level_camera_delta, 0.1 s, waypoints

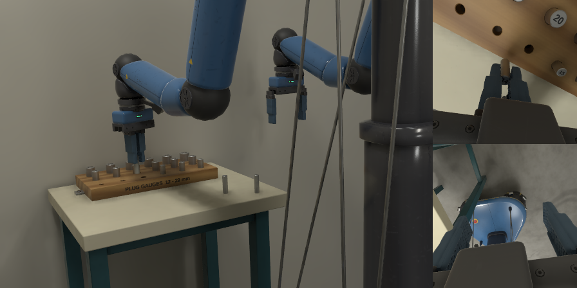R 200 217 1480, 0 100 0, 90 0 44, 94. L -216 266 1243, 0 100 0, 68 1 73, 13. Base. Camera 358, -1 19 98, 100 5 0

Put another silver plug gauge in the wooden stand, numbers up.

R499500500 L509509537500497500487 B500500500
